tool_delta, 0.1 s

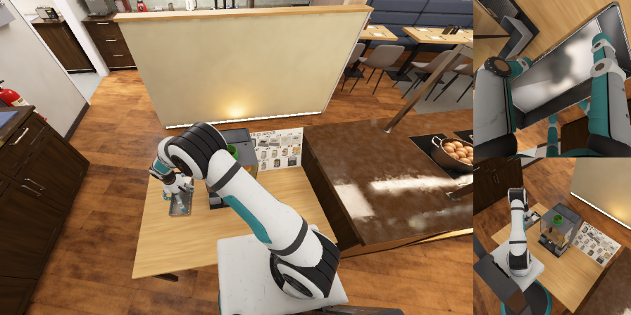R -295 839 435, 3 99 10, -100 4 -5, 100, tips 0 -64 146, 95 -31 143, 31 45 146, -32 46 147, -97 -31 142. Base. Head -9 52. Camera 1112, 0 78 62, 100 0 0

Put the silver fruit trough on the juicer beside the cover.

R465502452501495506485t500531495i500500500m490476495r510475495l500500500 B500500500
